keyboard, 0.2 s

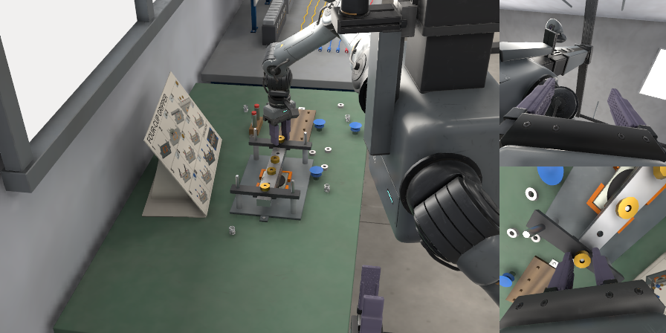R 53 1095 1763, 0 100 0, -78 0 -62, 34. L 155 713 711, 8 -95 31, -13 -32 -94, 94. Base. Camera 1191, -2 56 83, 100 4 0

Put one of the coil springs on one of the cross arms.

R> a5 r19 s12 q4
